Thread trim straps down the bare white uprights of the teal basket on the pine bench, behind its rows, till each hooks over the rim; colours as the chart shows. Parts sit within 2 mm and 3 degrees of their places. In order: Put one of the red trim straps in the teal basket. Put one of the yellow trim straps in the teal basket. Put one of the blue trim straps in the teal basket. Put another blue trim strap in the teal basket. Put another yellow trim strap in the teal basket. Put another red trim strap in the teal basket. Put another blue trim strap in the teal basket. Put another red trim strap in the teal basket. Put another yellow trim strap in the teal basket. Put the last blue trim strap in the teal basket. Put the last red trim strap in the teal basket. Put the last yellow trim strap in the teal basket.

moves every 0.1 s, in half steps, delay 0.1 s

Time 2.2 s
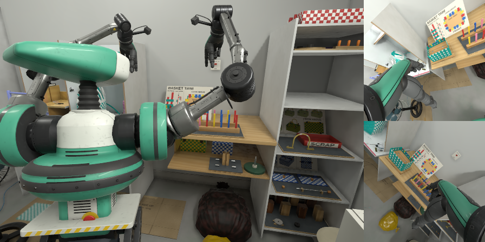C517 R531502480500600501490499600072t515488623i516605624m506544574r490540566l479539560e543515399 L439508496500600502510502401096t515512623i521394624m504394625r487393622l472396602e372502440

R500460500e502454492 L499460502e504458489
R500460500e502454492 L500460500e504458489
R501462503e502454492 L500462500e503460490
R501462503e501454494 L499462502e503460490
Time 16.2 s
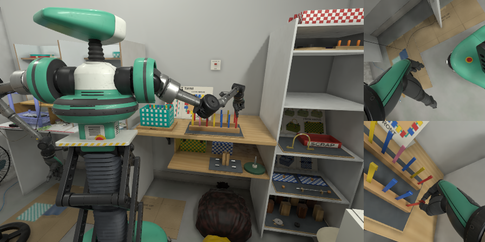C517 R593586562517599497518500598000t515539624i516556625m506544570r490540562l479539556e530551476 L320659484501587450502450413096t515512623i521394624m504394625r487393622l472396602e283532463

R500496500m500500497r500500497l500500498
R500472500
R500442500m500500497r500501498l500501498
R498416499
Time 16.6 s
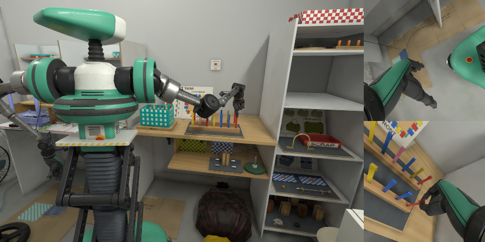C517 R593584562517599497518500598000t515539624i516556625m506544567r490539559l479539554e530551476 L320659484501587450502450413096t515512623i521394624m504394625r487393622l472396602e283532463

R498402499
R498392499m500501498r499501498l500501499
R494392499500502500500
R476398502e513456498
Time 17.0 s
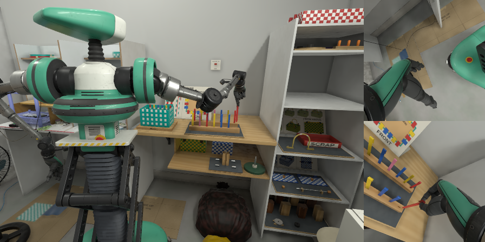C517 R593564562517598497518500598000t515539624i516556625m506544564r490541558l479540552e533542477 L320659484501587450502450413096t515512623i521394624m504394625r487393622l472396602e283532463

R453408504t502510497m500500499r500502499l500501499
R425432508502502501500
R407458511
R396484514502500501500
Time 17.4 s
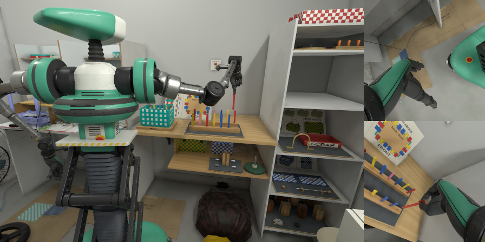C517 R583544563517598498520499598000t515539624i516556625m506545563r490542556l478542551e535537477 L320659484501587450502450413096t515512623i521394624m504394625r487393622l472396602e283532463

R391496514502500501500
R390502513
R391500514500502500500
R391502514
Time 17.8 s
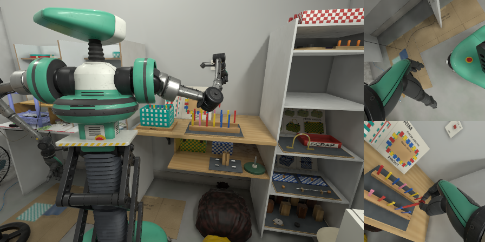C517 R560542565518598499520498598000t515539624i516556625m506545563r490543556l478542551e533543476 L320659484501587450502450413096t515512623i521394624m504394625r487393622l472396602e283532463

R390502513501502503500
R390502513
R391500514502500501500
R391500514502500501500
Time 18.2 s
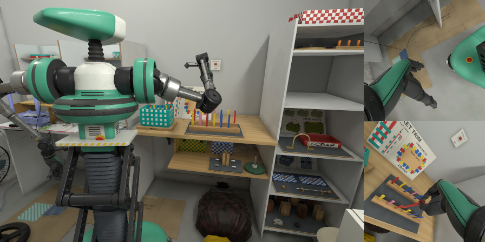C517 R540542568518598499522497598000t515539624i516556625m506545563r490543556l478542551e532545478 L319659484501587450502450413096t515512623i521394624m504394625r487393622l472396602e283532463

R391500514
R391500514502500501500
R391500514502502501500
R390500516e468504560
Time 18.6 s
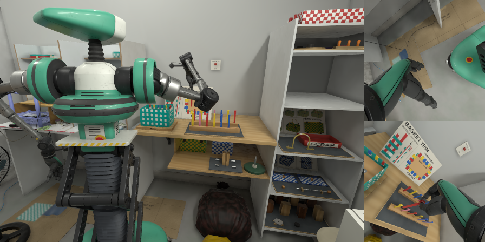C517 R513542571518598500522496597000t515539624i516556625m506545563r490543556l478542551e530545486 L320659484501587450502450413096t515512623i521394624m504394625r487393622l472396602e283532463

R390498516e468494560
R391498514502500501500e472482558
R392502512e474474554
R402506511502500501500e472474551
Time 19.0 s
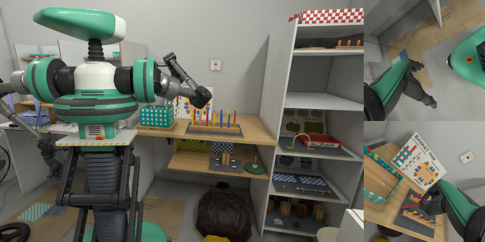C517 R489542575518598500523496597000t515539624i516556625m506545563r490543556l478542551e523543499 L320660484501587450502450413096t515512623i521394624m504394625r487393622l472396602e283532463

R418510509e475476541
R445516506e486482524
R469518505e494492510
R487512502
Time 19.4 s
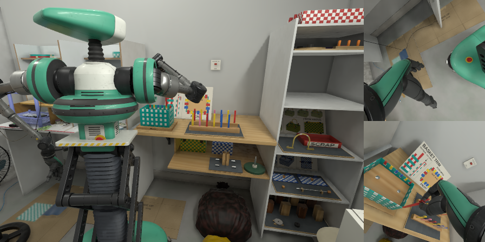C517 R472544577519598501523495597000t515539624i516556625m506545563r490543556l478542551e518538508 L319660484501587450502450413096t515512623i521394624m504394625r487393622l472396602e283532463

hold
hold
hold
hold
R495514497501504498500
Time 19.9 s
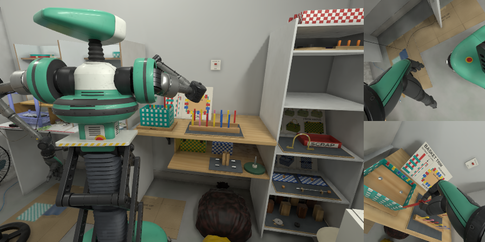C517 R470546577518598501523495597000t515539624i516556625m506545563r490543556l478542551e518538508 L320659484501587450502450413096t515512623i521394624m504394625r487393622l472396602e283532463

R491526495503508495500
R494526499
R498518503501502498500
R501514505
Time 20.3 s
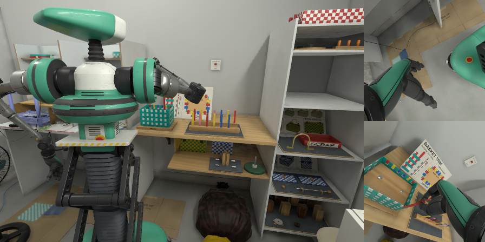C517 R469549576520598501526493596000t515539624i516556625m506545563r490543556l478542551e517540508 L319659484501587450502450413096t515512623i521394624m504394625r487393622l472396602e283532463

R504512509
R503510511
R502512508
R501518503
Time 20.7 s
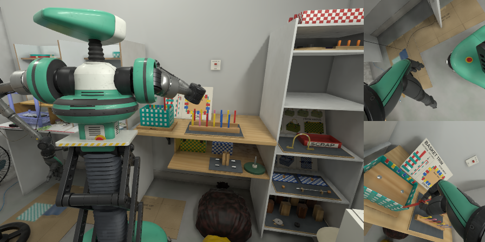C517 R470553578520598501527493596000t515539624i516556625m506545563r490543556l478542551e517541508 L320659484501587450502450413096t515512623i521394624m504394625r487393622l472396602e283532463

R501524498
R500534496
R499546495
R500558496
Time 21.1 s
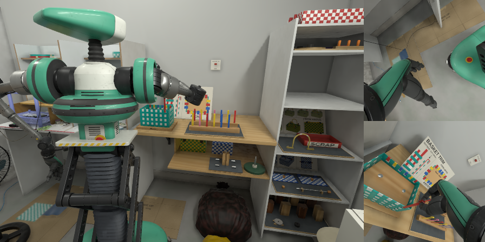C517 R470558578520598501527493596000t515539624i516556625m506545563r490543556l478542551e518543506 L319659484501587450502450413096t515512623i521394624m504394625r487393622l472396602e283532463

R501564498
R503562499
R502556501
R500548500
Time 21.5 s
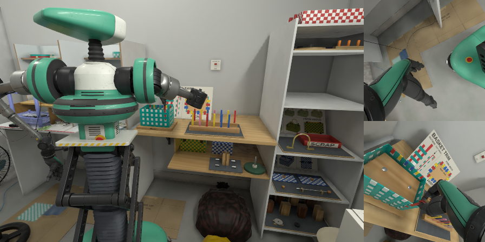C517 R470570578520598501527493596000t515539624i516556625m506545563r490543556l478542551e519547502 L319659484501587450502450413096t515512623i521394624m504394625r487393622l472396602e283532463

R500538500
R502530501e500502496
R502522501e502498497
R501514503
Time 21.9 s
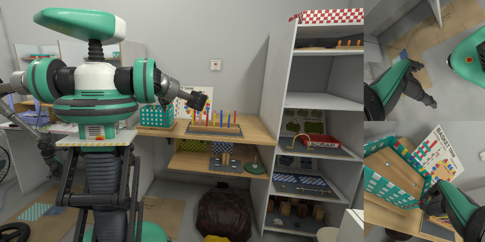C517 R470580578521598501527493596000t515539624i516556625m506545563r490543556l478542551e519549500 L319659484501587450502450413096t515512623i521394624m504394625r487393622l472396602e283532463

R501510503
hold
Rt503511497
hold
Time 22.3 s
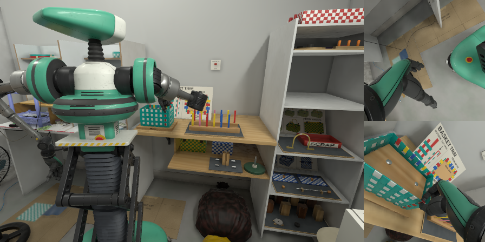C517 R470582578520598502527493596000t515538624i516555625m506545563r490543556l478542551e519549500 L319659484501587450502450413096t515512623i521394624m504394625r487393622l472396602e283532463

hold
R502504501
R502506501
hold
R501506503
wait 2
Rt502509497i501494498
Rt501503499i500498499
Rt500499500i500501500
Rt500499500i500501500
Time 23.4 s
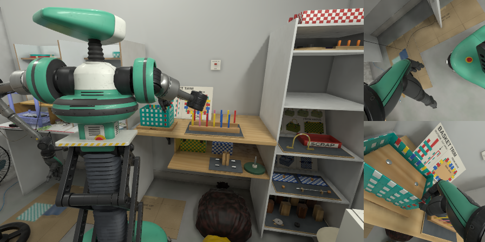C517 R470582579520598502527493596000t515537625i516555625m507545563r490543556l478542551e519550500 L319660484501587450502450413096t515512623i521394624m504394625r487393622l472396602e283532463

Rt500499500i500502500
Rt501498500i500503500
Rt500495500i499505500m500500502r500499501l500499501
Rt501495499m500501504r500497503
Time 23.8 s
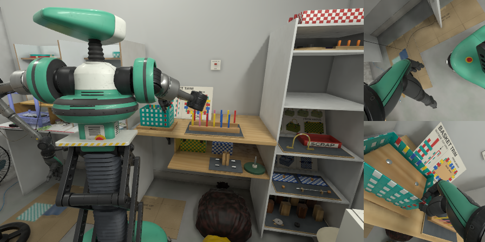C517 R470583579520598501527493596001t515535625i516557625m507545563r490543556l478542551e519550500 L319659484501587450502450413096t515512623i521394624m504394625r487393622l472396602e283532463

Rt500495499m500500505r500498506l501498505
Rt500499500i499502501m500498508r500499504l501499503
Rm500498506r500500503l501499506
Rm500500503r500500502
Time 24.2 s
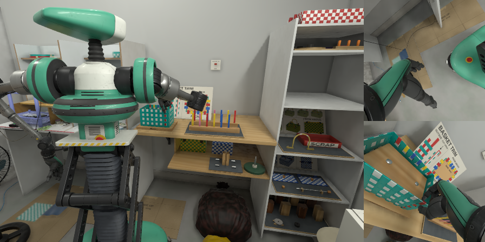C517 R470583579520598501527493596008t515530624i515562625m507544570r490540561l479540555e519550500 L320659484501587450502450413096t515512623i521394624m504394625r487393622l472396602e283532463

Rt500501500m500500502r500500502l500499504
Rm500500502r500500502l500500502
R500494500r500500502l500500501
R501478498r500500502
R506460501r500500502
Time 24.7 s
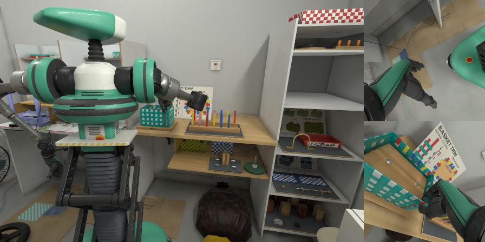C517 R470583579520598501527493596007t515531625i515563626m507543573r490540564l478539559e519550500 L319659484501587450502450413096t515512623i521394624m504394625r487393622l472396602e283532463

R529450510499498502500
R556452520499498506500
R580470527498498508500
R593488532499496509500
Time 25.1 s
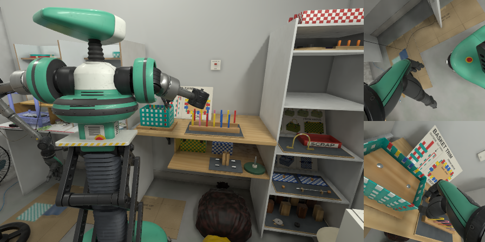C517 R476573581519598501526494596007t515531624i515563626m507544574r490540566l478539559e522545499 L319660484501587450502450413096t515512623i521394624m504394625r487393622l472396602e283532463

R597496533499496509500
R599498534500496507500
R599500534500496507500
R597500533500496507500e516478482
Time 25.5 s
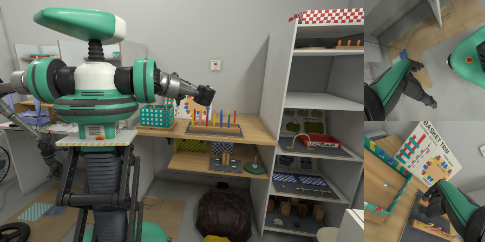C517 R496572588513599500524497597007t515531624i515563626m507544574r490540566l478539559e529540492 L320659484501587450502450413096t515512623i521394624m504394625r487393622l472396602e283532463

R597498533499496509500
R598498536499496509500
R598502536502496508500
R594506534500496507500
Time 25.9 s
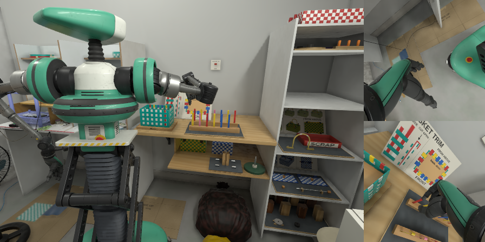C517 R517572595506600500521499598007t515531624i515563626m507544574r490540566l478539559e530537490 L320659484501587450502450413096t515512623i521394624m504394625r487393622l472396602e283532463

R583516529500498507500
R567526524501498505500
R542532516
R519530507500500500500
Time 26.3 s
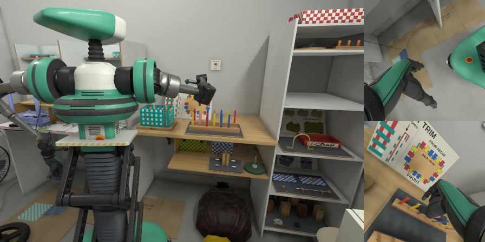C517 R535575602500600500518500598007t515531624i515563626m507544574r490540566l478539559e528538494 L320659484501587450502450413096t515512623i521394624m504394625r487393622l472396602e283532463

R504520500500500500500
hold
hold
hold
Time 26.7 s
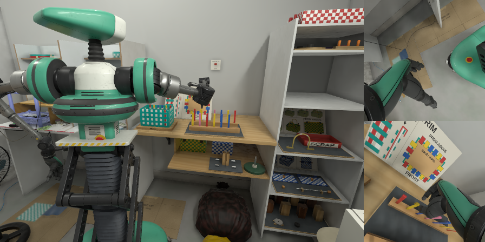C517 R538579602500600500518500598007t515531624i515563626m507544574r490540566l478539559e527540495 L320659484501587450502450413096t515512623i521394624m504394625r487393622l472396602e283532463

hold
R495506497
R492512493
R496520495
R498526499
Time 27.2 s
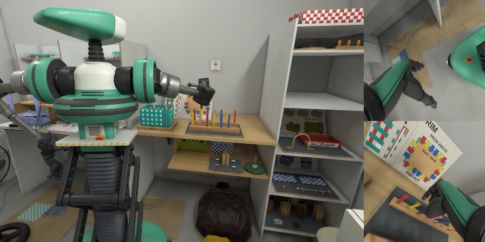C517 R537581602500600500518500598007t515531624i515563626m507544574r490540566l478539559e528540494 L319659484501587450502450413096t515512623i521394624m504394625r487393622l472396602e283532463

R499522502
R500514500
hold
hold
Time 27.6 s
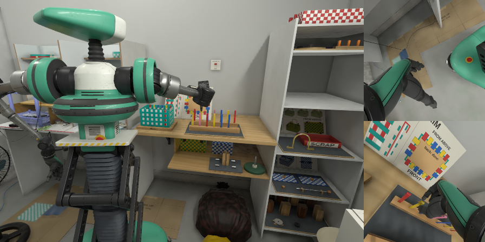C517 R537585602500600500518500598007t515531624i515563626m507544574r490540566l478539559e527541494 L320659484501587450502450413096t515512623i521394624m504394625r487393622l472396602e283532463

hold
R500500500t500505500i501494500
hold
Rt500505500i501493500
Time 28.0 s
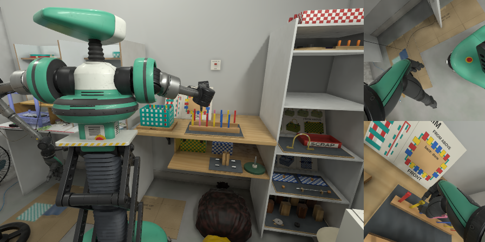C517 R537585602500600500518500598004t515533625i516560626m507544574r490540566l478539559e527541493 L320659484501587450502450413096t515512623i521394624m504394625r487393622l472396602e283532463

Rt500505500i501493500
R500500500t500505500i501494499
Rt500502499i500496499
Rt501507497i501493497m500500499r500500499l501500499
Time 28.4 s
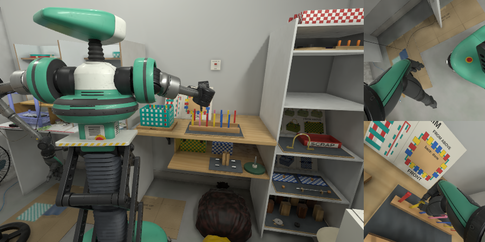C517 R537585602500600500518500598000t515536625i516555626m507544574r490540566l478539559e527541494 L319659484501587450502450413096t515512623i521394624m504394625r487393622l472396602e283532463

Rt501511496i502489496m500500497r500500497l501500497
Rt501512495i502488495
Rt501512496m500500497r500500497
Rm500500497r500500497l500500498
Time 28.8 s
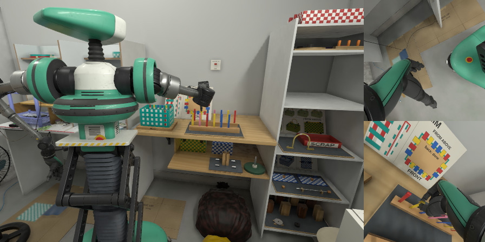C517 R537586602500600500518500598000t515537624i517554626m507544571r490540563l479539557e527541494 L320659484501587450502450413096t515512623i521394624m504394625r487393622l472396602e283532463

Rm500500497l500500498
Rm500500497r500500497l500501498
R501484498t502512496m500500497r500500497l501501498
R501458498
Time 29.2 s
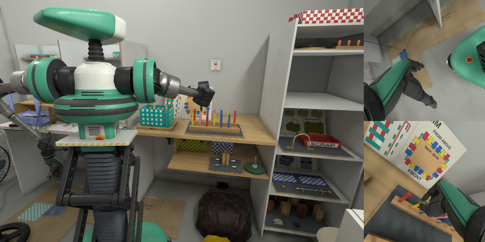C517 R537585602500600500518500598000t515537624i516554625m507544568r490540560l479540555e527541494 L320659484501587450502450413096t515512623i521394624m504394625r487393622l472396602e283532463

R500428500m500500497r500501498l500501498
R498408499
R497396498e503466511
R494390499500502500500i502489496m500501498r499501499l500501498
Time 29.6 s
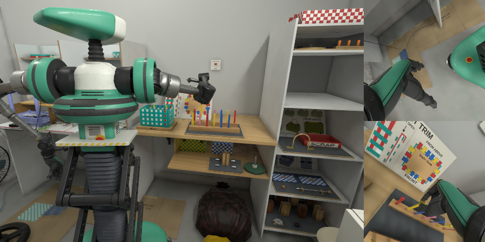C517 R537569601500600500518500598000t515537624i516554625m507544564r490541558l479541552e528538494 L320659484501587450502450413096t515512623i521394624m504394625r487393622l472396602e283532463

R481394493
R457406486503504499500
R434428479r500501499
R414454472
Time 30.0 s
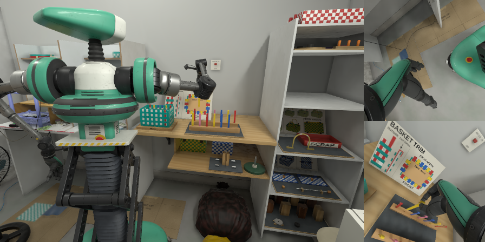C517 R530548599500600502520498598000t515537624i516554626m507545563r490541557l478542551e528532496 L320660484501587450502450413096t515512623i521394624m504394625r487393622l472396602e283532463

R400478468500502500500
R396494467500504500500
R393500468
R393502468499502502500e495504509
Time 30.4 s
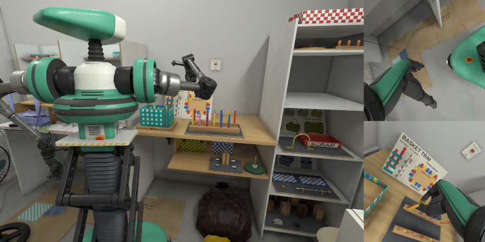C517 R509543593501600503522497597000t515537624i516554626m507545563r490542556l478542550e529532495 L320659484501587450502450413096t515512623i521394624m504394625r487393622l472396602e283532463

R393502468501502503500
R394502466502502501500
R394502466500502500500
R394500466499502502500
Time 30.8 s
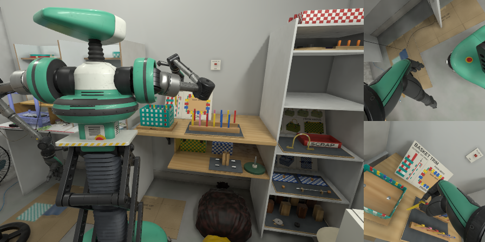C517 R486544586501600504524496597000t515537624i516554626m507545563r490542556l478542550e527533498 L320659484501587450502450413096t515512623i521394624m504394625r487393622l472396602e283532463

R399502470499502502500
R411508474500502500500
R432512480500502500500
R457518486
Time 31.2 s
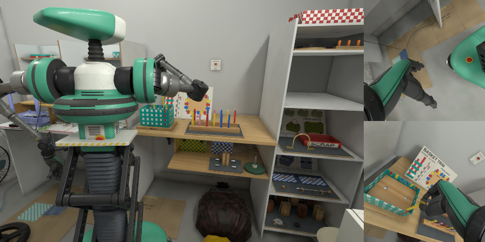C517 R466545580501600504526496597000t515537624i516554626m507545563r490542556l478542550e520536506 L319660484501587450502450413096t515512623i521394624m504394625r487393622l472396602e283532463

R479516492
hold
R500502500
R500500500
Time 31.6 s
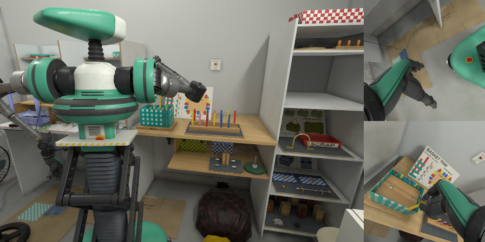C517 R462547578501600504526496596000t515537624i516554626m507545563r490542556l478542550e518538508 L320659484501587450502450413096t515512623i521394624m504394625r487393622l472396602e283532463

hold
hold
R496508500502500497500
R493516500503502495500
R495518501
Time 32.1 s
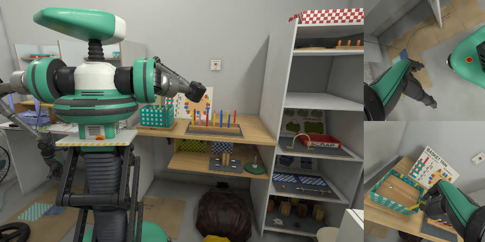C517 R461548578502600505526495596000t515537624i516554626m507545563r490542556l478542550e518538508 L320659484501587450502450413096t515512623i521394624m504394625r487393622l472396602e283532463

R499518502
R501514505e504498498
R503510511
R503510511
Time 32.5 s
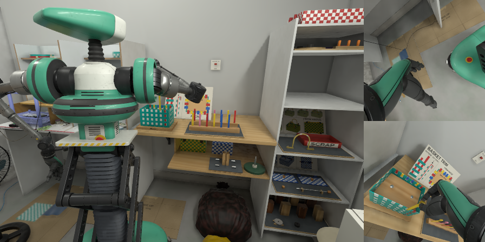C517 R461552579503600505527494596000t515537624i516554626m507545563r490542556l478542550e518539508 L320660484501587450502450413096t515512623i521394624m504394625r487393622l472396602e283532463

R502512508t503512496r500501500
R502518504
R503526499
R500536496
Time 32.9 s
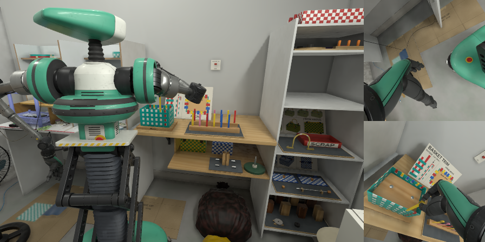C517 R461555581503600505527494596000t515537624i516554626m507545563r490543556l478542550e518540508 L319659484501587450502450413096t515512623i521394624m504394625r487393622l472396602e283532463

R500546493
R500558496
R501564498
R502562501
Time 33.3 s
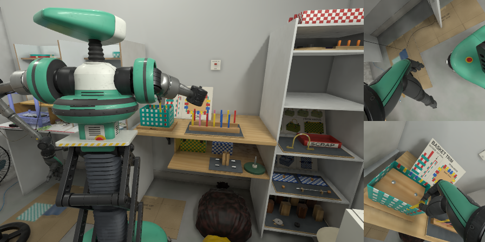C517 R461567580503600505527494596000t515537624i516554626m507545563r490543556l478542550e519543504 L319659484501587450502450413096t515512623i521394624m504394625r487393622l472396602e283532463

R502556501
R502548501
R502538501
R502530501
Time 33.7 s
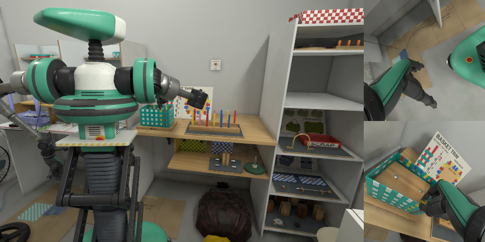C517 R462577580503600505527494596000t516537624i516554626m507545563r490543556l478542550e520547501 L320659484501587450502450413096t515512623i521394624m504394625r487393622l472396602e283532463

R501522503e501500498
R501514503
R500508504
hold
